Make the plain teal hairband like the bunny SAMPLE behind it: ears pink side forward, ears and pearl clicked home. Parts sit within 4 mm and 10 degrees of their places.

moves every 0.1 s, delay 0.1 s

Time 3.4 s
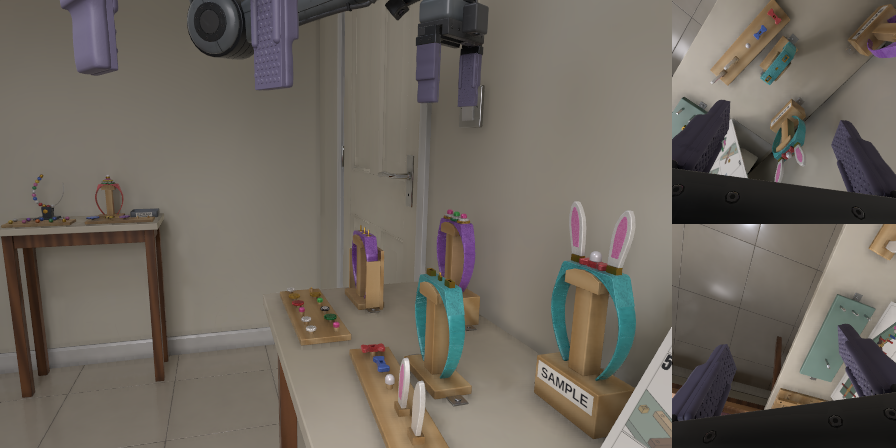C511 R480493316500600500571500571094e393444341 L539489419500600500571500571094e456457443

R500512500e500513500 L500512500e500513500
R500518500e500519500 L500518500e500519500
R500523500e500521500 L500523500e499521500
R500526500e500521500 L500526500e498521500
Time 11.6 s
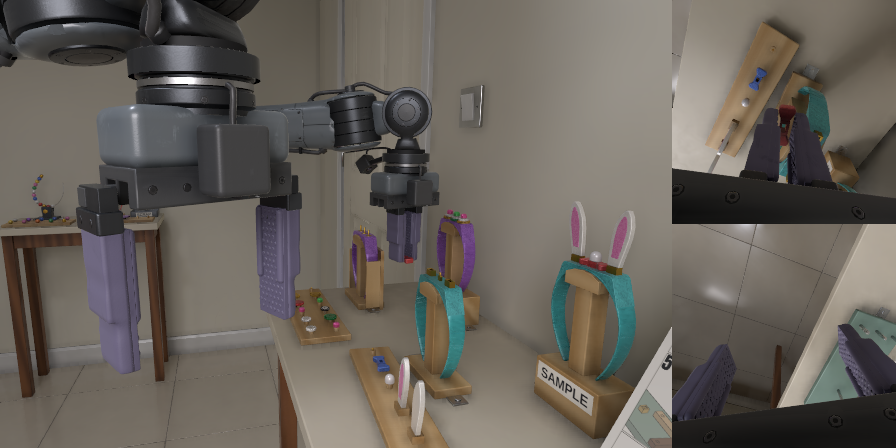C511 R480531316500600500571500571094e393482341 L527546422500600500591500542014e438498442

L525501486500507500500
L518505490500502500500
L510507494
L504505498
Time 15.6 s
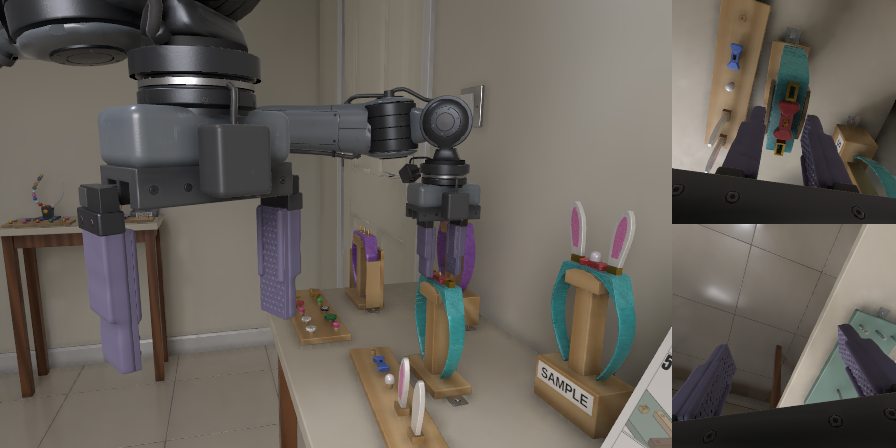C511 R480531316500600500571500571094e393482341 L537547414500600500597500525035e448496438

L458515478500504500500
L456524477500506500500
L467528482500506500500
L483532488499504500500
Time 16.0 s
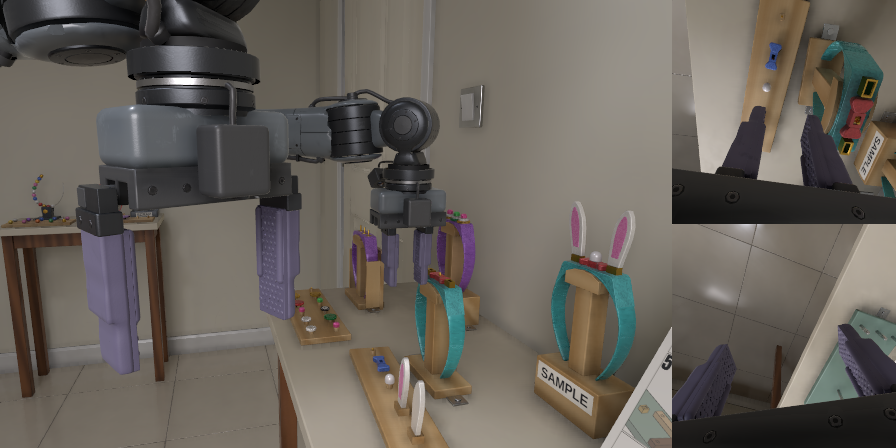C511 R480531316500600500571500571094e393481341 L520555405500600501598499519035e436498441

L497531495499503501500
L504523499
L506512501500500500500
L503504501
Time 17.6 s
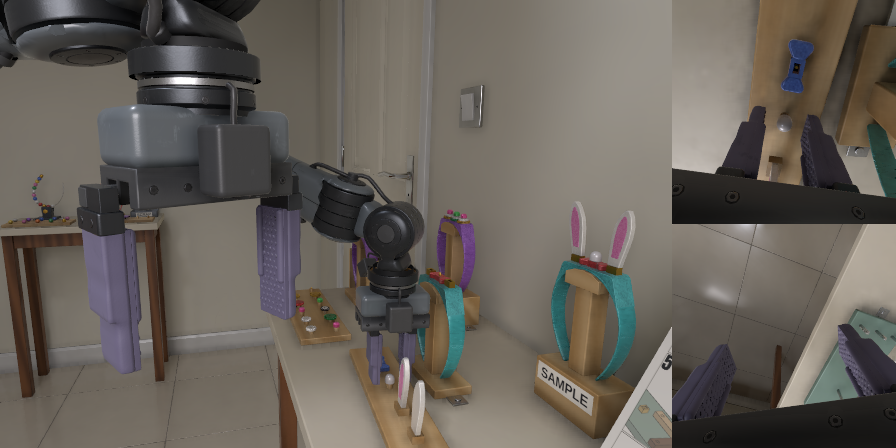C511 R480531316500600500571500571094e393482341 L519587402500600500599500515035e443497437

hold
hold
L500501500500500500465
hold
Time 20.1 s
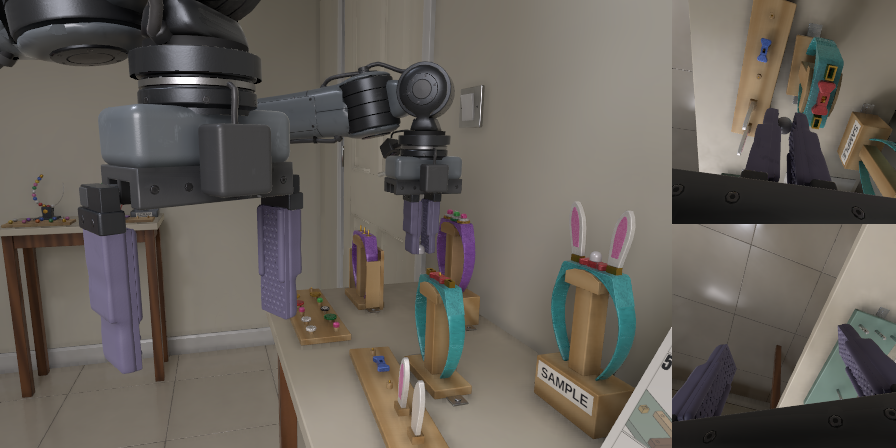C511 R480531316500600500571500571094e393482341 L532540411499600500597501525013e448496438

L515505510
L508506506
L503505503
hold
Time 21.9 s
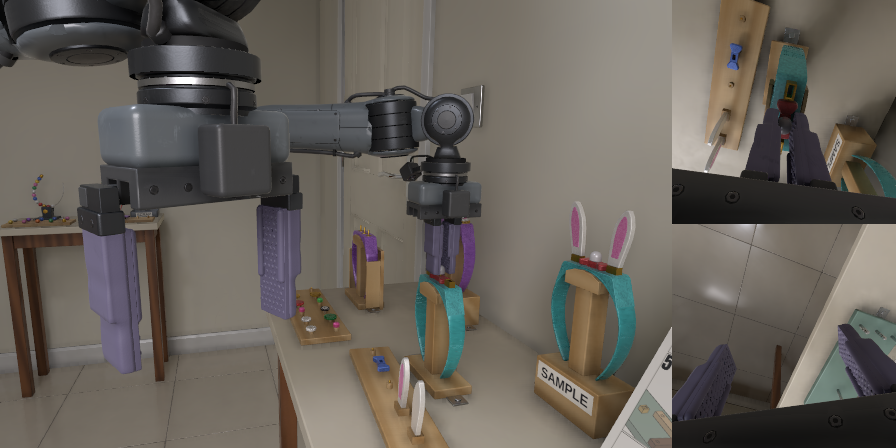C511 R480531316500600500571500571094e393482341 L538550415500600500597500526013e450496438

L500508500
L499510500
L499511500
L499510500
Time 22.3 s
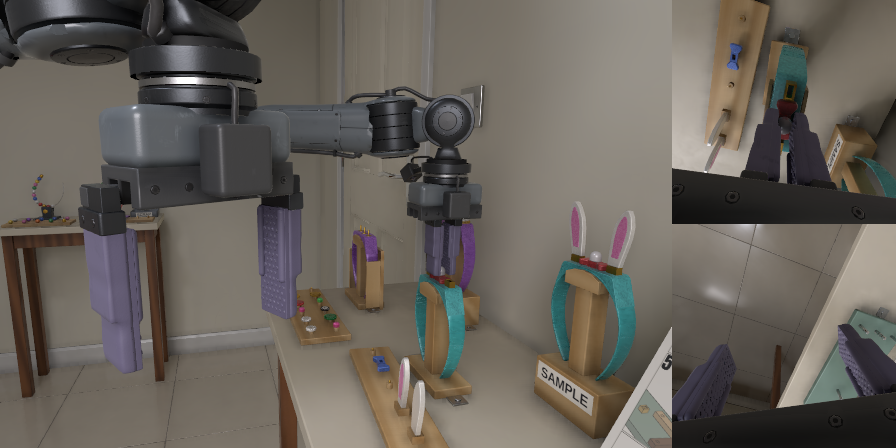C511 R480531316500600500571500571094e393482341 L538550415500600500597500525013e451496438

L499505500
L499501500
L499500500
hold
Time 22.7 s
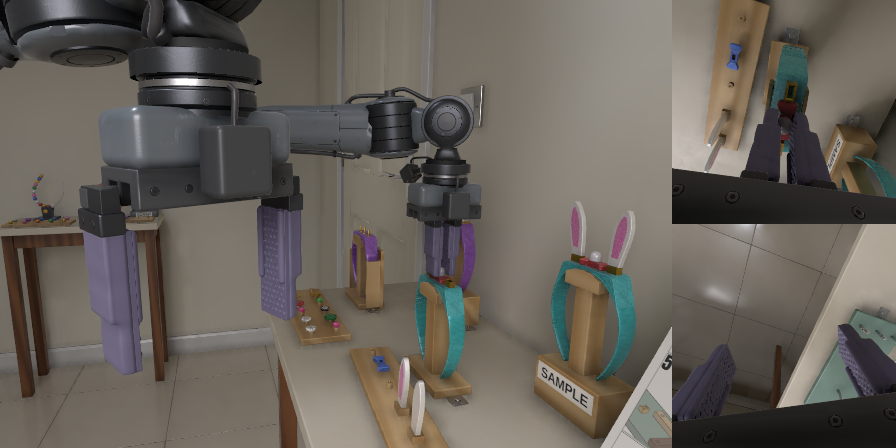C511 R480531316500600500571500571094e393482341 L538550415500600500597500526013e450496438

L500500500
hold
L500500500500500500521
hold
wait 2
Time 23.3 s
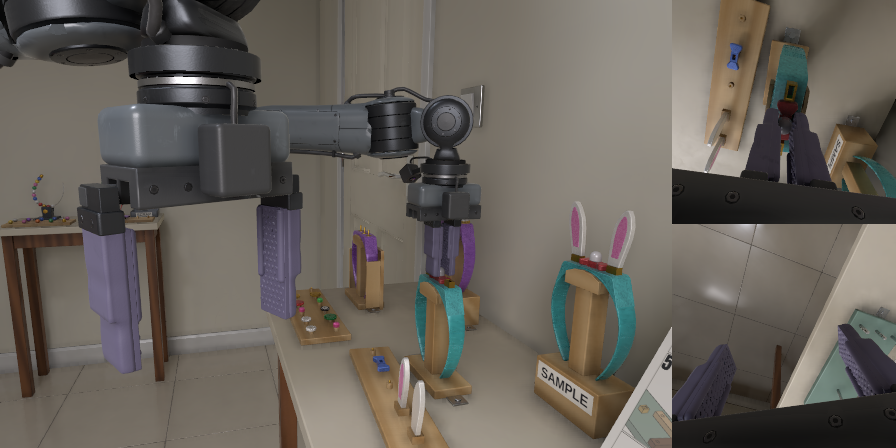C511 R480531316500600500571500571094e393482341 L538550415500600500597500526024e450496438

hold
hold
L500498500
L500490500
L498483497
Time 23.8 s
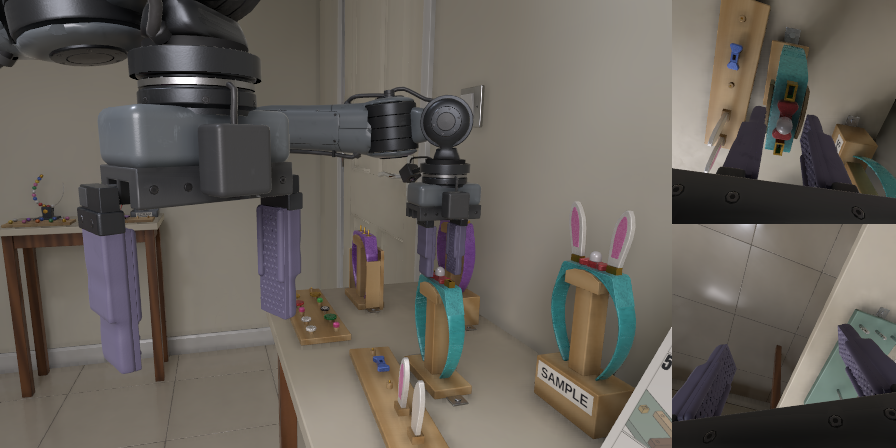C511 R480531316500600500571500571094e393482341 L538549415500600500597500526034e450496438

L490489484
L480501471500501500500
L475513465500503500500
L476520464500505500500
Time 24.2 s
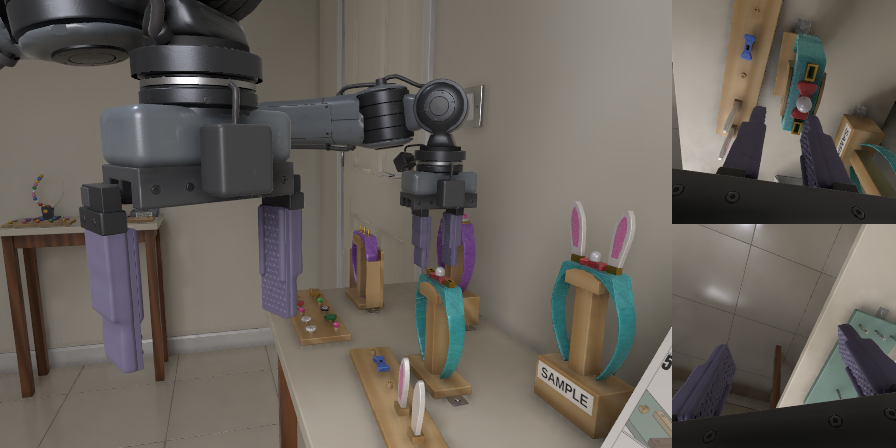C511 R480531316500600500571500571094e393482341 L532547406500600500597500524034e446497437

L478525467500505500500
L480528471499505500500
L484529478499504500500
L490527485
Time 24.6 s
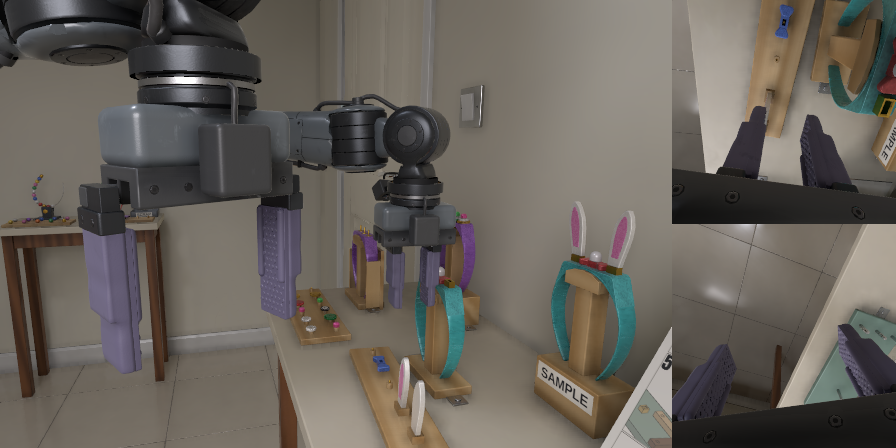C511 R480531316500600500571500571094e393482341 L522558393500600500599500517034e443497436

L496521493500501500500
L499515497
hold
L500502500
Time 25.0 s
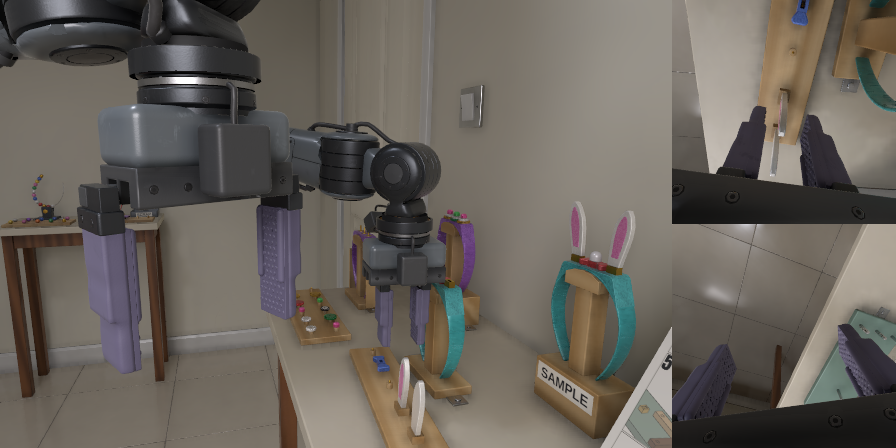C511 R480531316500600500571500571094e393482341 L520567390500600500599500515034e444497436

hold
hold
L500509498500501500500
L501518496500502500500
L502523496
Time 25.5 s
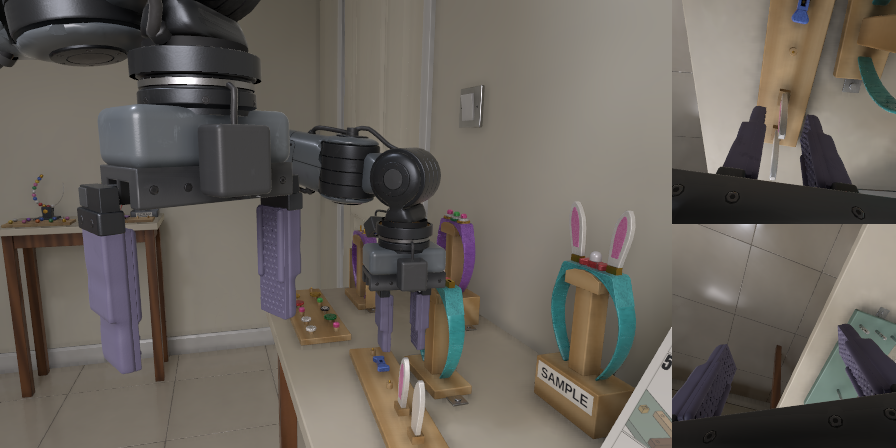C511 R480531316500600500571500571094e393482341 L520570389500600500599500514034e445497435

L502526497500501500500e507498491
L501524498500501500500
L500520498
L501514500
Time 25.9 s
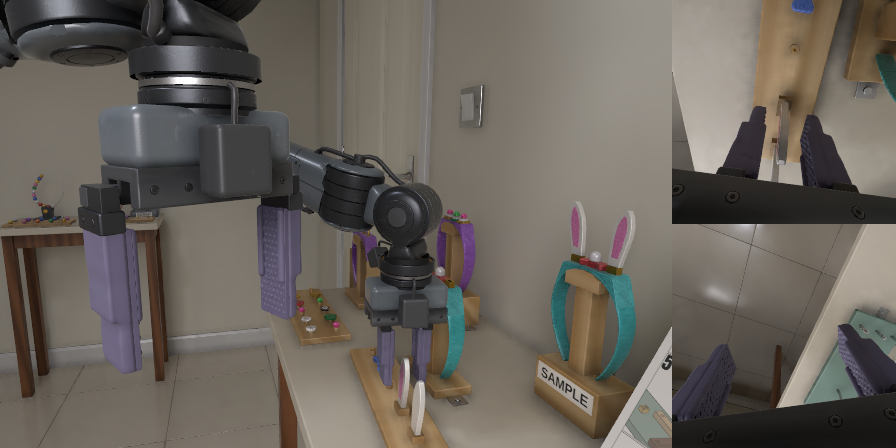C511 R480531316500600500571500571094e393482341 L521579388500600500599500513034e447496432

L500509500
L499505500
hold
hold
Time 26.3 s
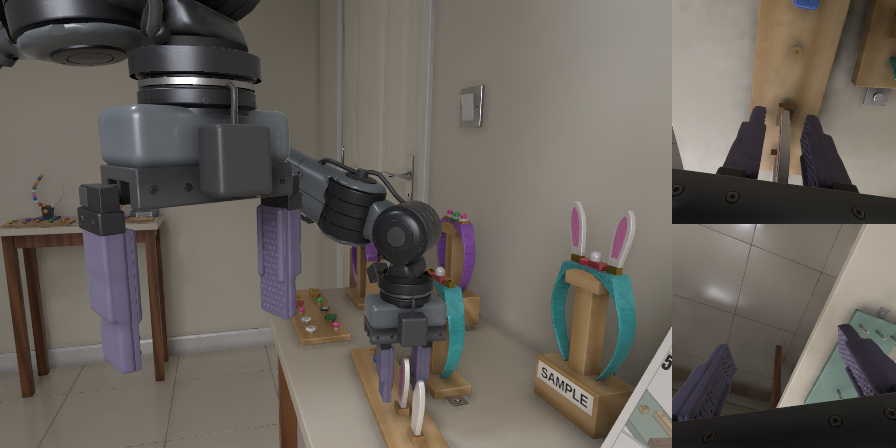C511 R480531316500600500571500571094e393482341 L521584388500600500599500513034e449496431

hold
L500500500500500500466
hold
hold
hold
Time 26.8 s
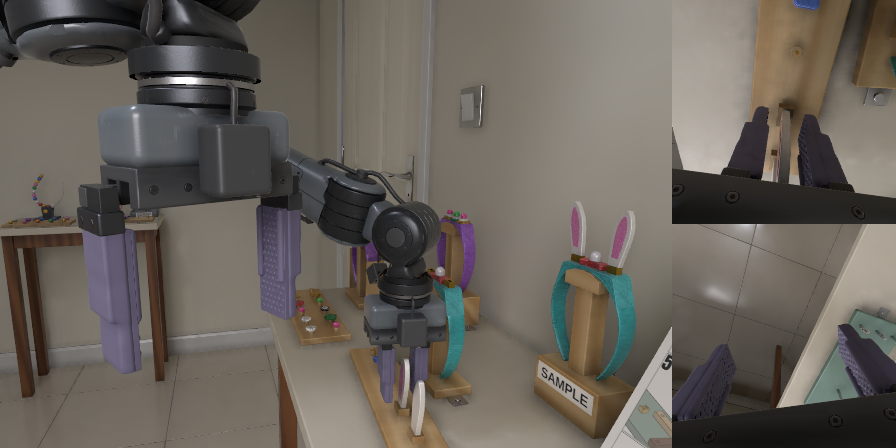C511 R480531316500600500571500571094e393482341 L521584388500600500599500513022e449496431

hold
hold
L500494500
L500484500
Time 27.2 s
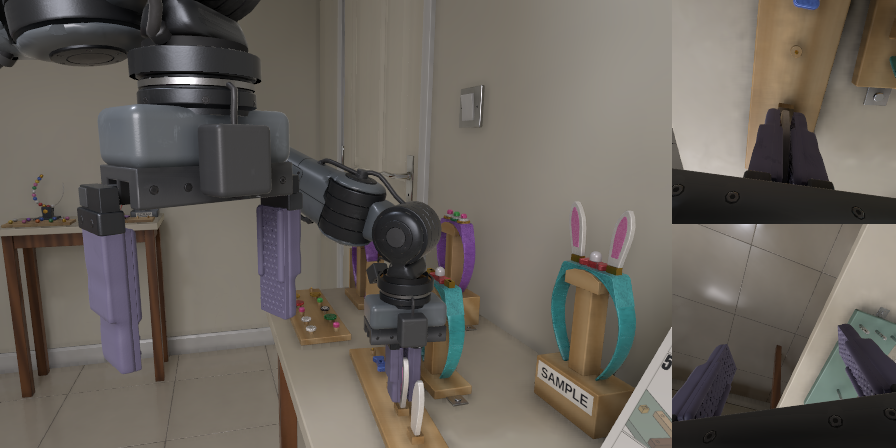C511 R480531316500600500571500571094e393482341 L521583388500600500599500513010e448496431

L500473501
L501462501500499500500
L502455502500498500500
L503453503500497501500
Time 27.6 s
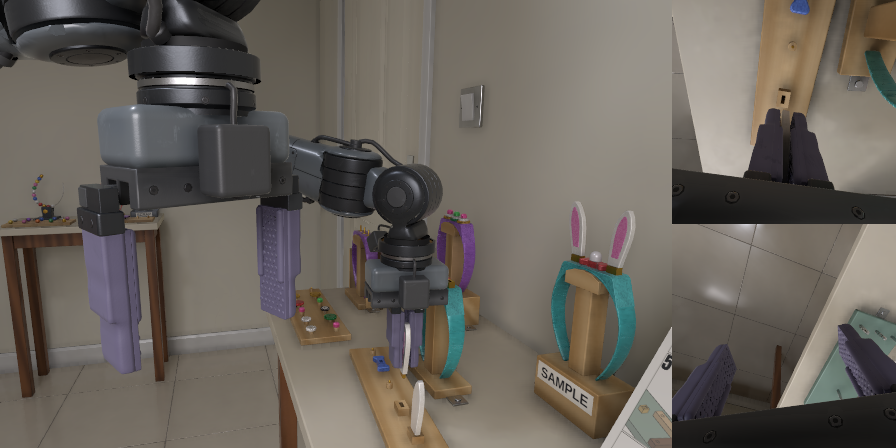C511 R480531316500600500571500571094e393482341 L521567388501600500599499514010e445497434

L506452506500496501500
L509453509500495500500
L513456514500495500500
L517461519501495501500
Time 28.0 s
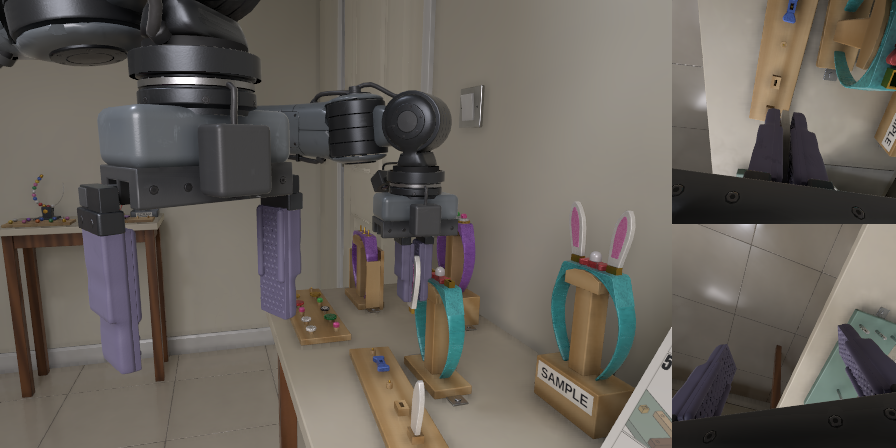C511 R480531316500600500571500571094e393482341 L524549391501600500598500520010e445497435

L522470523501496500500
L525482526500497500500
L523494526
L520500522
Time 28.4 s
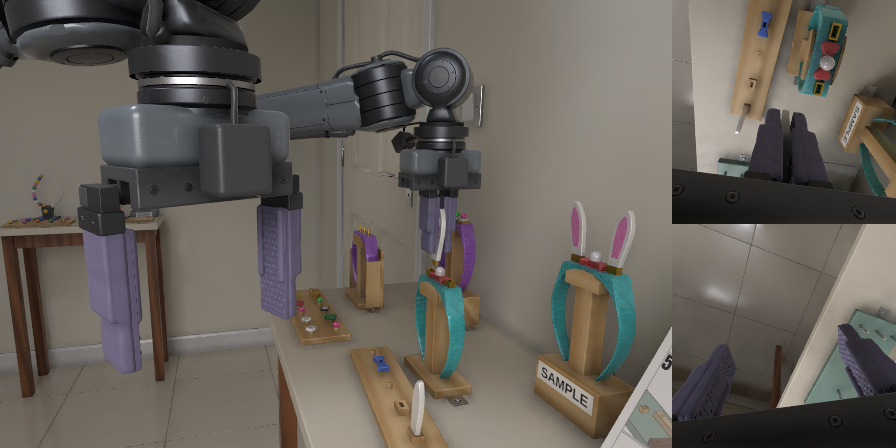C511 R480531316500600500571500571094e393482341 L535537403500600500597500525010e452495435

L515504516
L509507510
L504506505
L501503502
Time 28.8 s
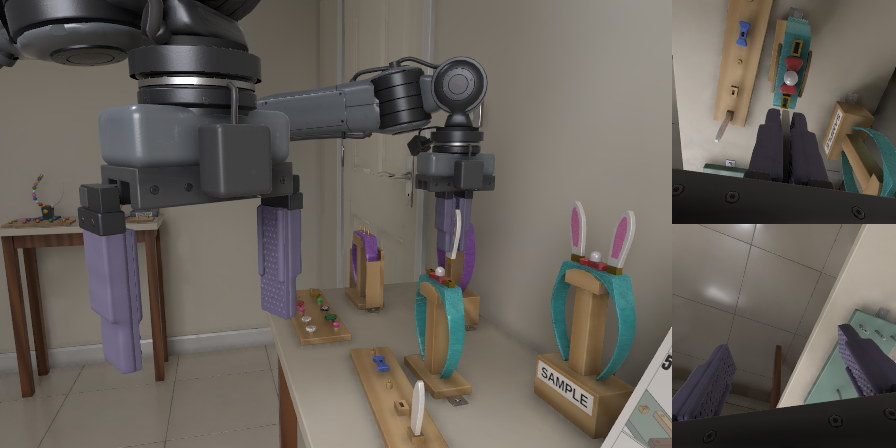C511 R480531316500600500571500571094e393482341 L540540408500600500597500525010e454495435

hold
hold
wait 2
L500506500
L500512499
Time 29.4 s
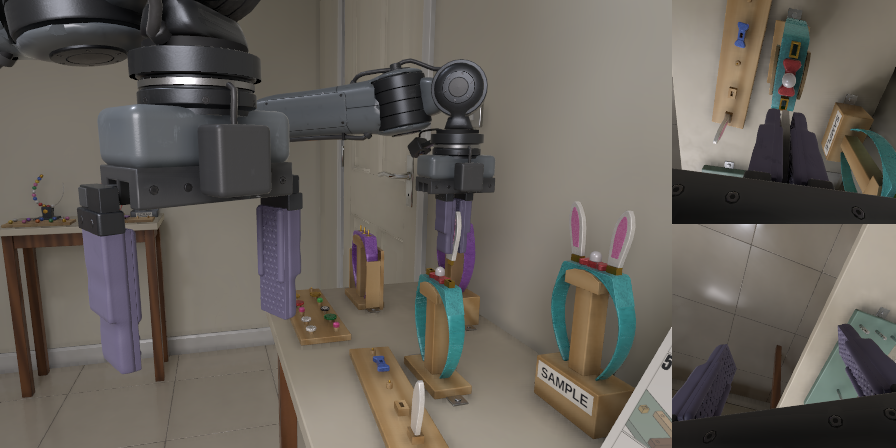C511 R480531316500600500571500571094e393482341 L540540408500600500597500525010e454495436

L500513499
L500512500
L500509500
L499506500
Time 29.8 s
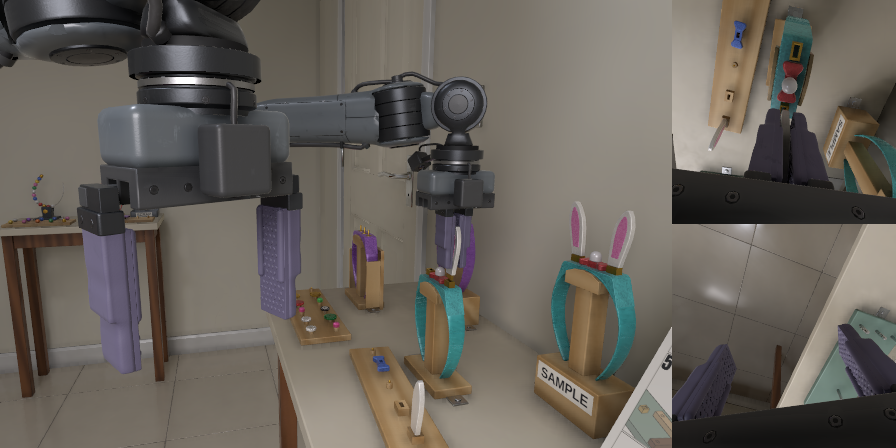C511 R480531316500600500571500571094e393482341 L540546408500600500597500525010e454495435

L500503500
hold
hold
hold
L500503500
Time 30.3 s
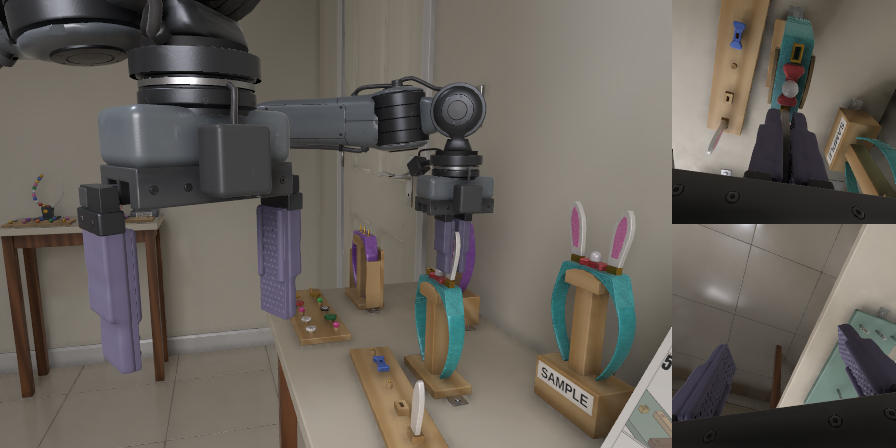C511 R480531316500600500571500571094e393482341 L540547408500600500597500525010e454495435

L500505500
L500506500
L499509500
hold
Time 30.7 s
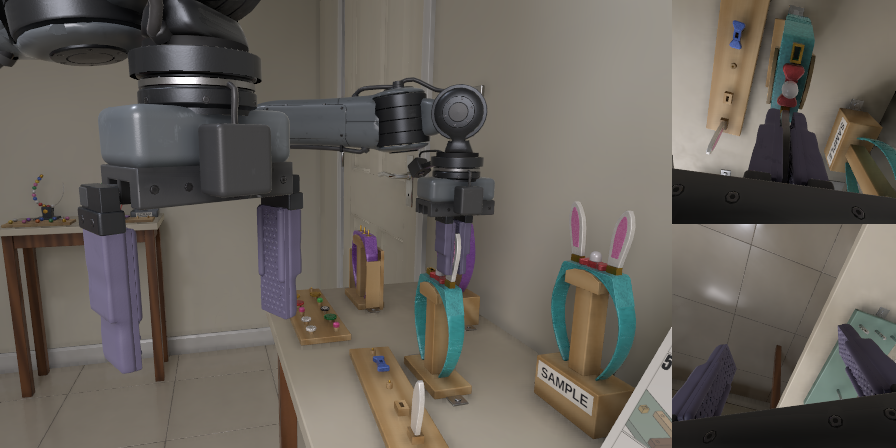C511 R480531316500600500571500571094e393482341 L540548408500600500597500525010e454495435

hold
L499504501
L499501501
hold
hold
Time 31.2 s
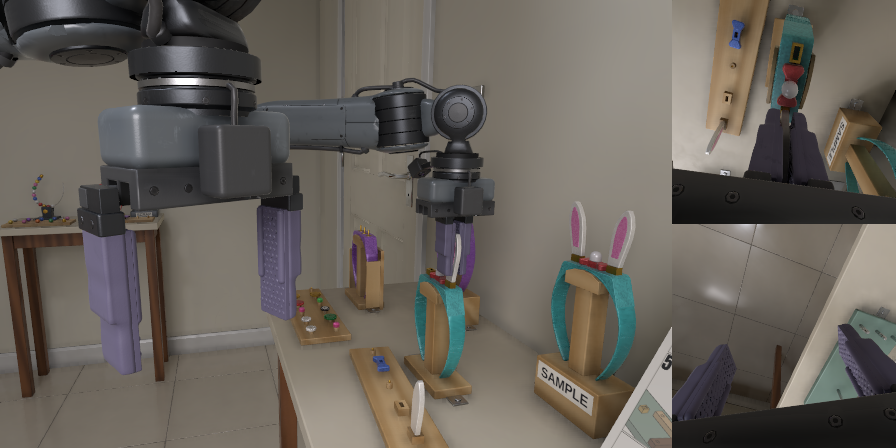C511 R480531316500600500571500571094e393482341 L540548408500600500597500525010e454495435

L499501500
hold
L499501500500500500524
hold
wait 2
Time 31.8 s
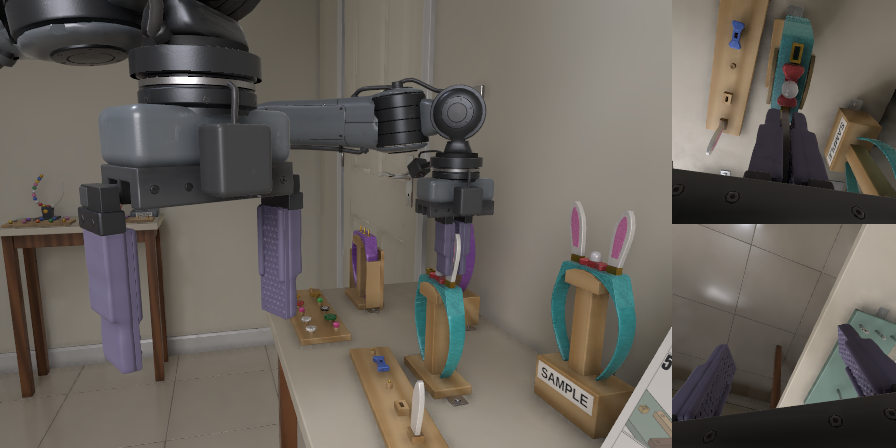C511 R480531316500600500571500571094e393482341 L540548408500600500597500525017e454495436

hold
hold
L501498500
L500489500
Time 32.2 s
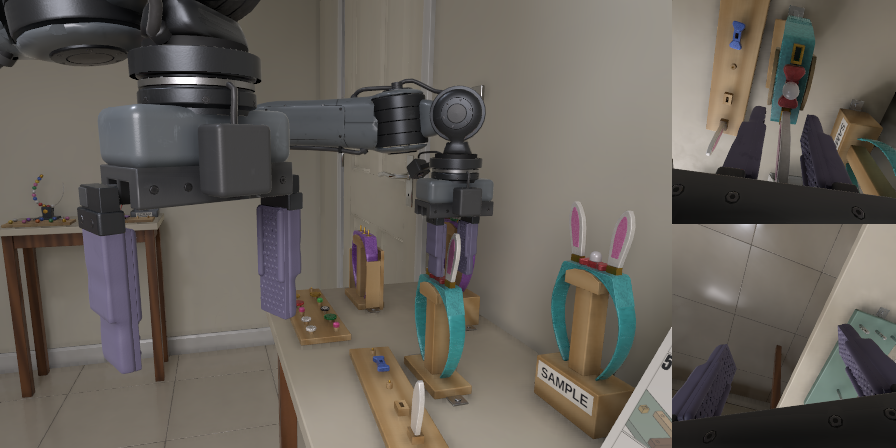C511 R480531316500600500571500571094e393482341 L540548408500600500597500525034e454495436

L500478500
L501465500
L500458497
L493465485500501500500
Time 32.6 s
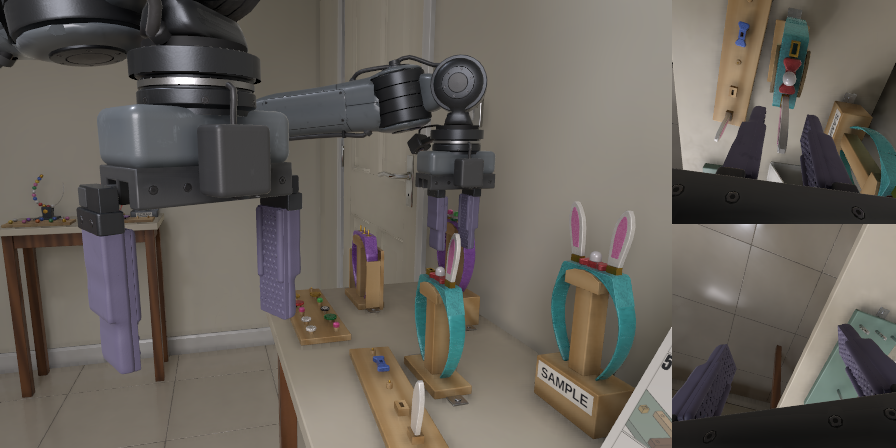C511 R480531316500600500571500571094e393482341 L540533407500600500597500525034e455494435

L485479471
L479495462500502501500
L479507459500503501500
L480518461500503500500
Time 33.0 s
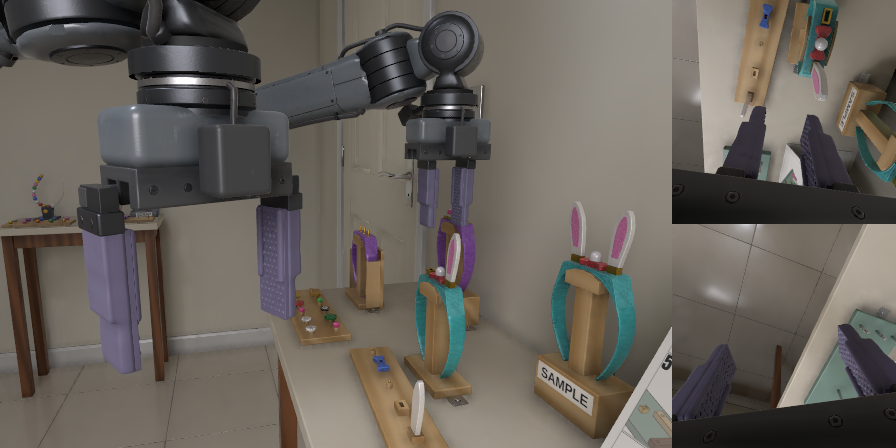C511 R480531316500600500571500571094e393482341 L532530392500600500597500522034e453495432

L482527464500503500500
L485536471500503500500
L489541477499503500500
L492545485499503500500
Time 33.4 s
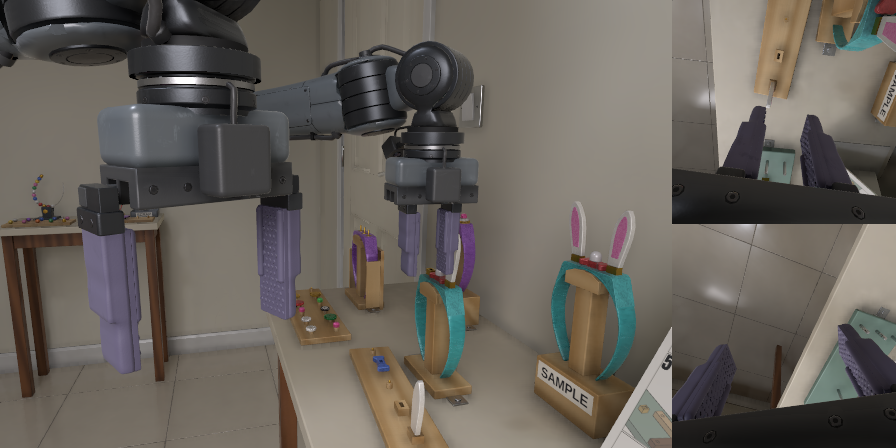C511 R480531316500600500571500571094e393482341 L526542380500600501598500518034e451495431

L494545490
L496540494500501500500
L498533496
L500524498
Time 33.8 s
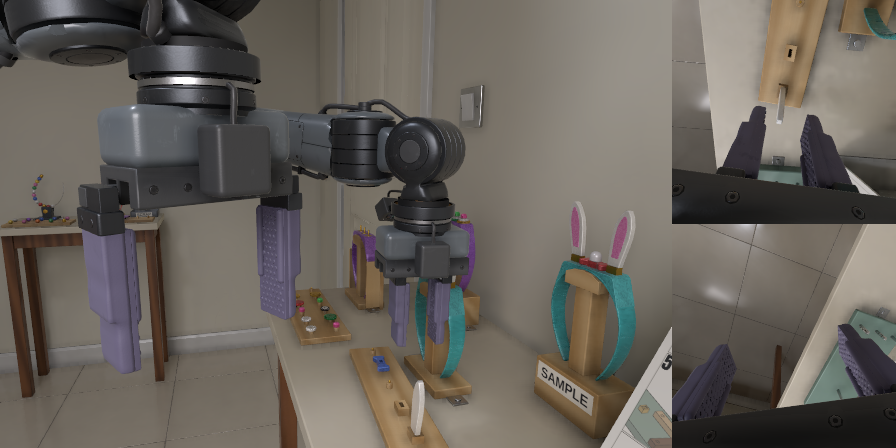C511 R480531316500600500571500571094e393482341 L523562376500600501599500516034e451495429

L500516500
hold
L501502500
hold
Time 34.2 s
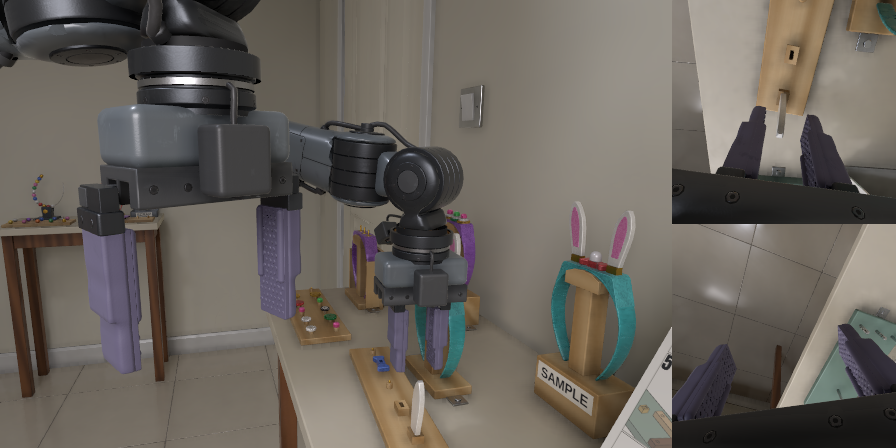C511 R480531316500600500571500571094e393482341 L523567376500600500599500516034e451494428

L500500500
L500501500
L500509498500501500500
L500517496
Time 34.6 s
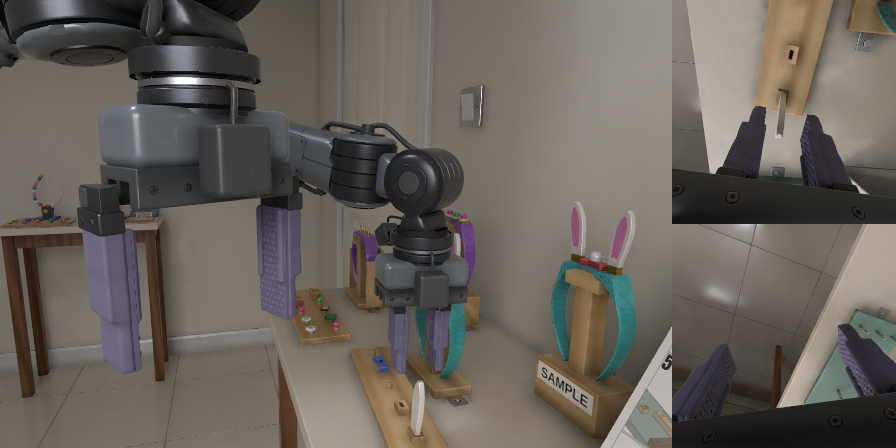C511 R480531316500600500571500571094e393482341 L523568375500600500599500515034e452494428

L500523496500501500500
L500526496e506496490
L500524498
L500519499
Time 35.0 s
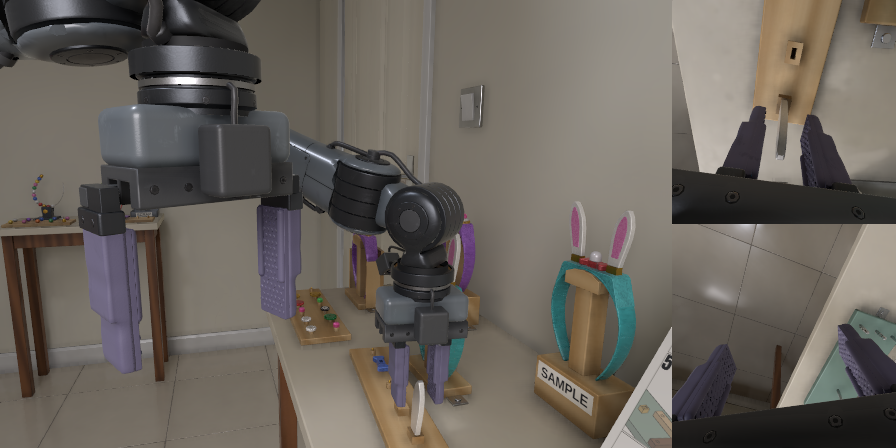C511 R480531316500600500571500571094e393482341 L523579374500600500599500514034e455493424

L501514501
L500509500
L500504499
hold
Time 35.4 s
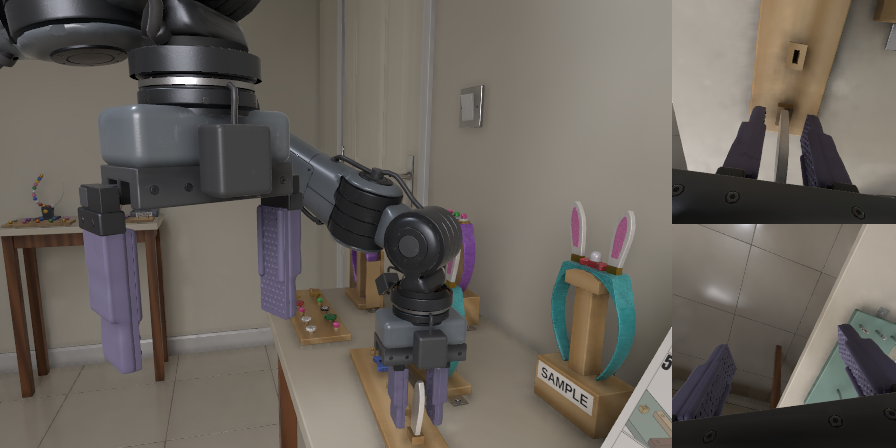C511 R480531316500600500571500571094e393482341 L523583374500600500599500514034e456492423

hold
L500500501
L499501501500501500466
hold
hold
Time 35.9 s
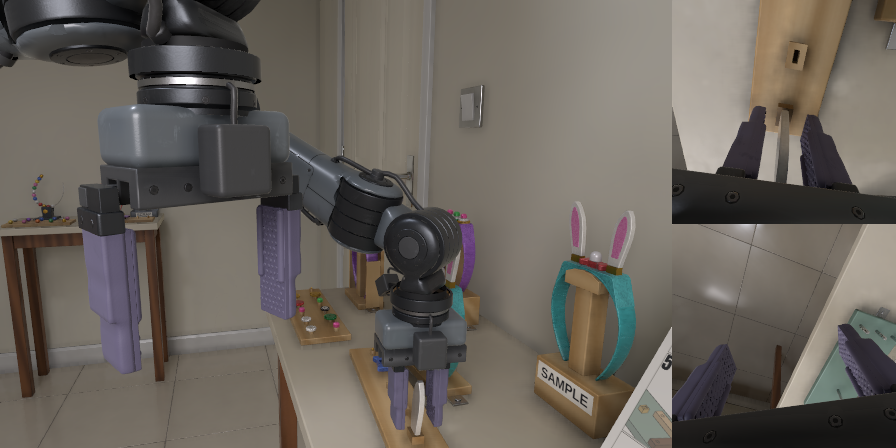C511 R480531316500600500571500571094e393482341 L523584374500600500599500514034e456492423

hold
hold
hold
L500498500
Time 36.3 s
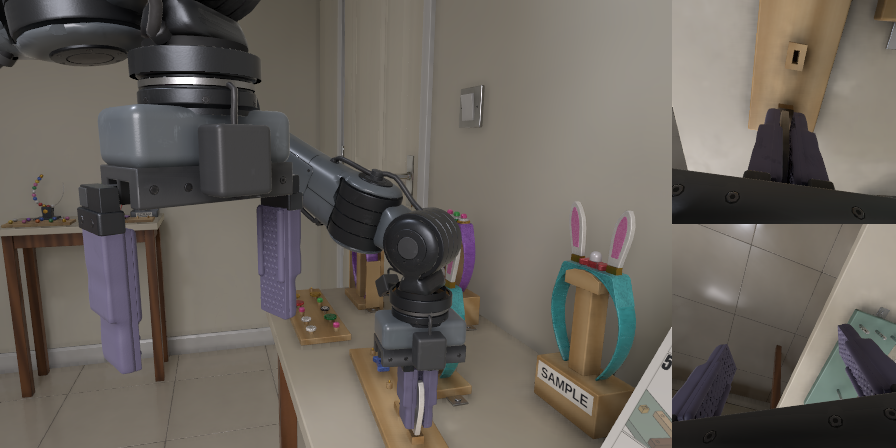C511 R480531316500600500571500571094e393482341 L523584374500600500599500514010e456492423

L500488500
L500476500500499500500
L500465501500495500500
L500459502500490500500
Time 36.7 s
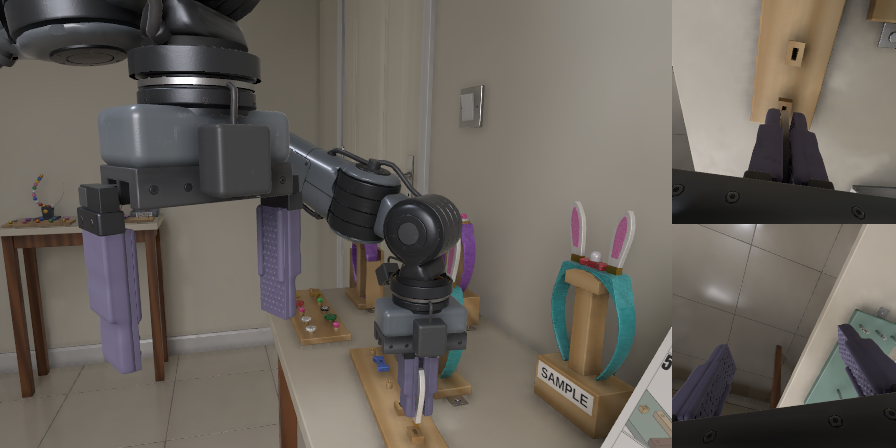C511 R480531316500600500571500571094e393482341 L523578374500600500599500514010e454493424

L501461503500480500500
L501468504500471500500
L500475505500466501500
L500478505500465501500
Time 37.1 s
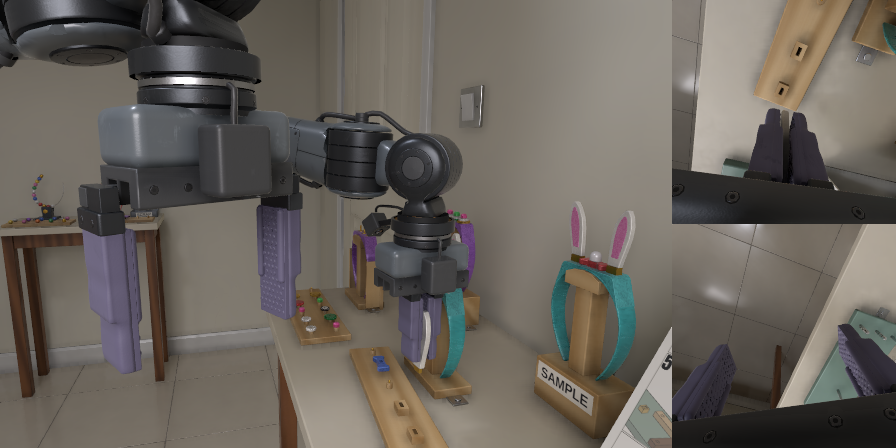C511 R480531316500600500571500571094e393482341 L523560375500600500588500548010e450495427

L501480505501465500500
L502481507501465500500
L502481508500465500500
L501481509500465500500
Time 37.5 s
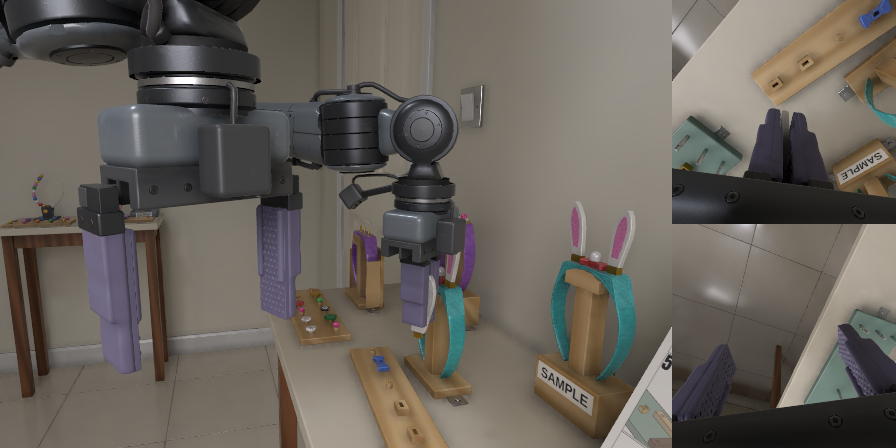C511 R480531316500600500571500571094e393482341 L524551378500600500551500586010e452495430

L501482511500464500500
L501484512500465500500
L502485514500465501500
L502487515500465501500
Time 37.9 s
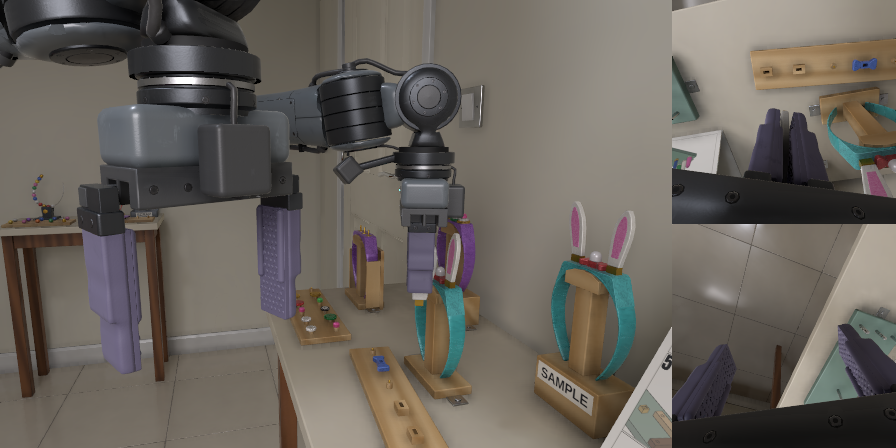C511 R480531316500600500571500571094e393482341 L524544383500600500498500600010e455494435

L502488516500465500500
L501490518501465500500e514496518
L502492519501465500500e515495518
L503494519500465500500e511496517
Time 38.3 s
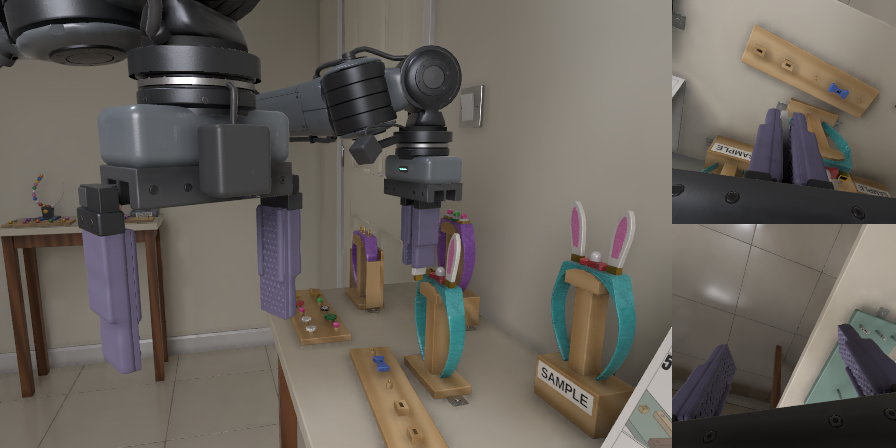C511 R480531316500600500571500571094e393482341 L525539390500600500453500588010e459493441

L502496520500465500500
L502498521500465500500e502499514
L503499521500465500500e496501511
L503500521500464500500e494501510
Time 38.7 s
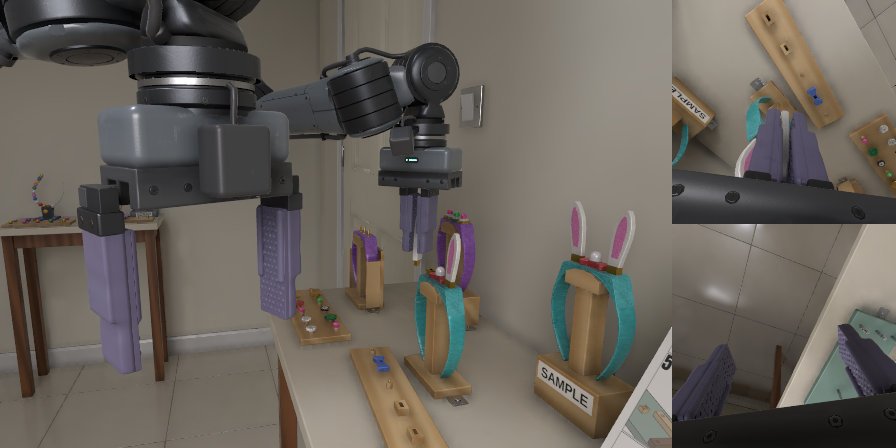C511 R480531316500600500571500571094e393482341 L526537400500600500411500545010e462492449

L503500522500465500500e494501510
L504500524500466500500e496500510
L506500530500469500500e495500511
L510500534500475500500e496500510
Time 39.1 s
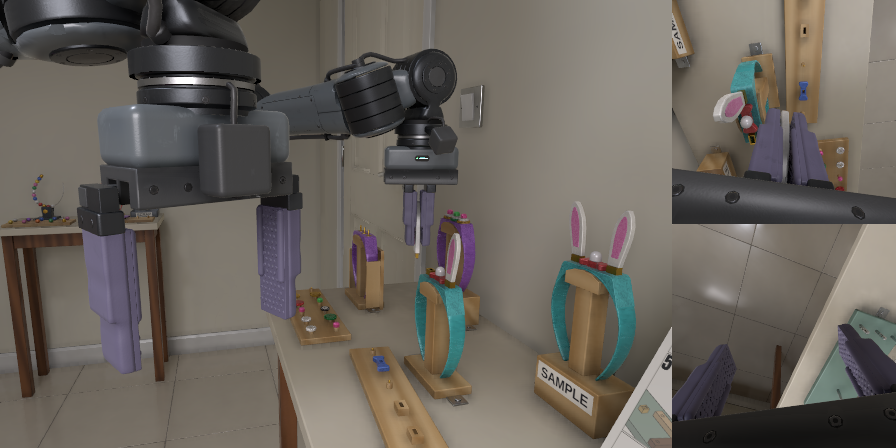C511 R480531316500600500571500571094e393481341 L528537410500600500400500493010e459492454

L515501530500486500500e501499504
L518501522501495500500e505499497
L515504512e504500492
L508508505e501501490
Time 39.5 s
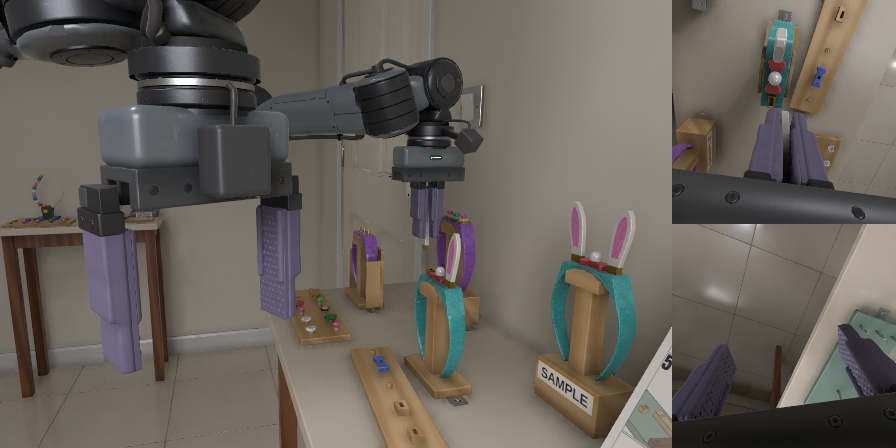C511 R480531316500600500571500571094e393482341 L535537422500600500403500475010e460492453

L503506501e500501493
Le500500498
L500500500
hold
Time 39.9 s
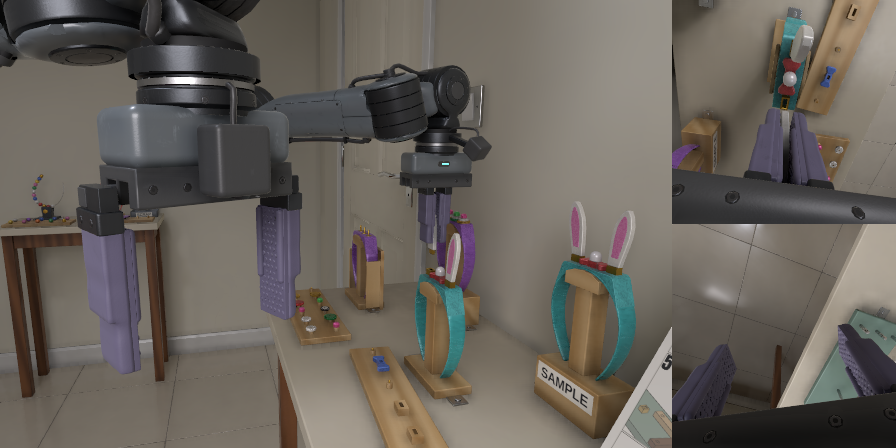C511 R480531316500600500571500571094e393481341 L536539422500600500403500475010e460492451

hold
hold
L500506500500499500500
L499512500
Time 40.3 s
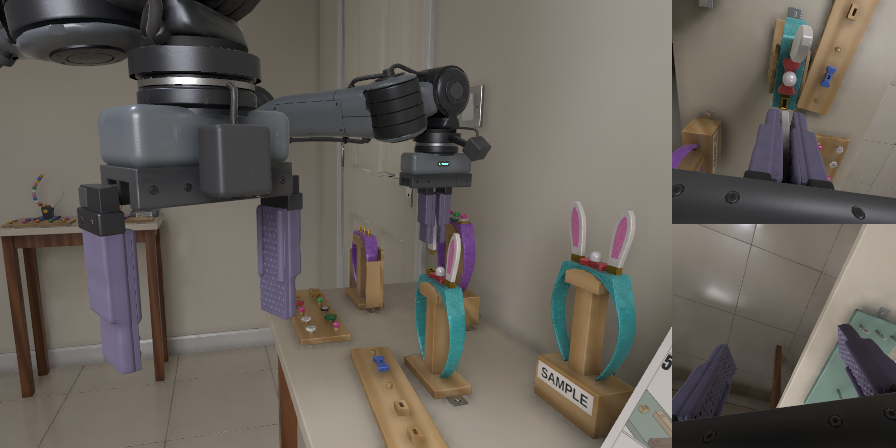C511 R480531316500600500571500571094e393481341 L536540422500600501403500475010e460492451

L499513500
L500512500
L500509500
L500506500
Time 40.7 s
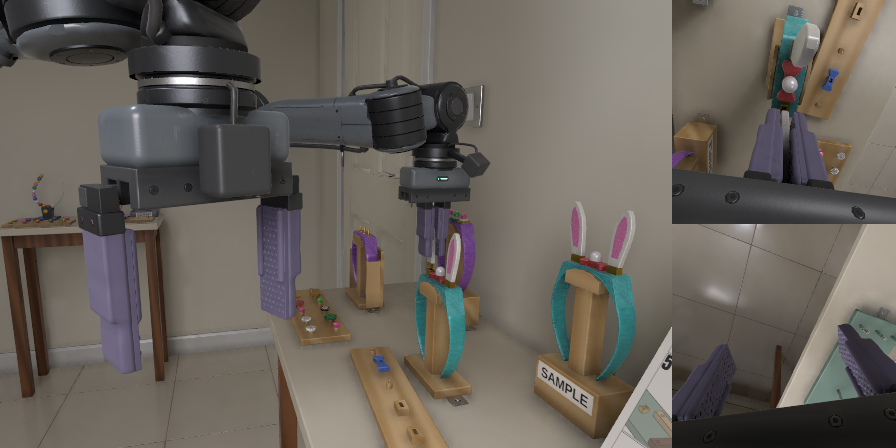C511 R480531316500600500571500571094e393481341 L536545422500600500403500474010e458494447

L500503500
hold
hold
L500503500
L500506500
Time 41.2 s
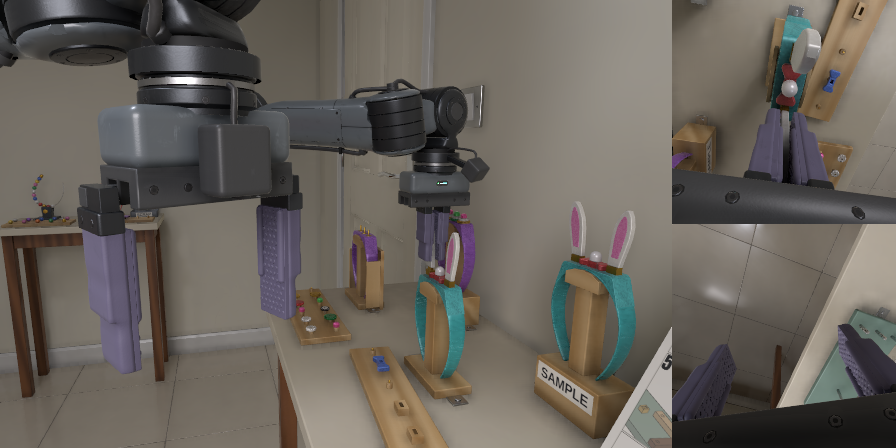C511 R480531316500600500571500571094e393481341 L536547422500600501403500474010e457494445

L500507500
L499507500
L499507500500499500500
L499506500
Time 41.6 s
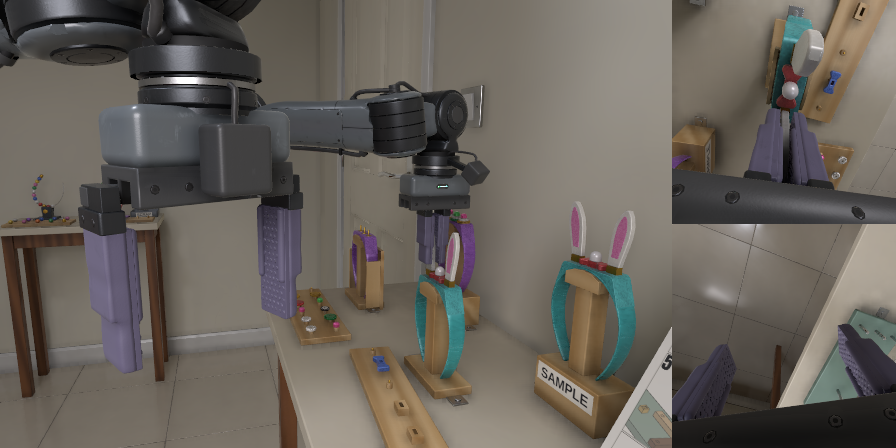C511 R480531316500600500571500571094e393481341 L536548422500600500403500474010e457494443

L499503500
L498500500
hold
L499500500
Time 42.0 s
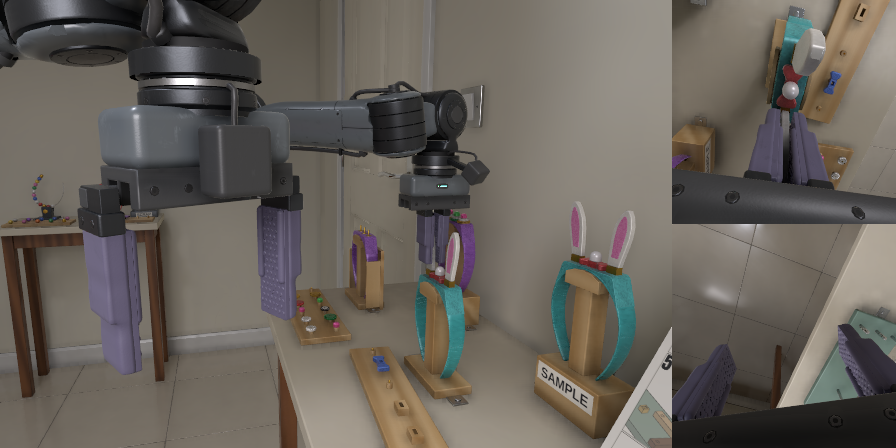C511 R480531316500600500571500571094e393482341 L536547422501600500404500474010e457494444

hold
hold
L499500500500501501524
hold
hold
